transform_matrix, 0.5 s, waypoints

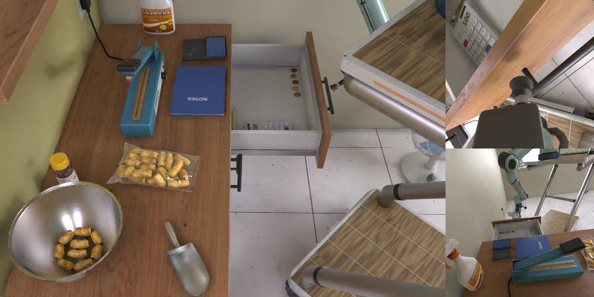R 574 -160 524, 50 52 -69, 24 -85 -46, 40. Camera 81 766 1406, 48 -45 -76, -69 -72 -1
matrix: 0.833 0.243 0.497 0.574 -0.062 -0.851 0.521 -0.160 0.550 -0.465 -0.694 0.524; gripper: 0.040

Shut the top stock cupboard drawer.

matrix: 0.833 0.239 0.499 0.608 -0.065 -0.853 0.518 -0.124 0.549 -0.464 -0.695 0.494
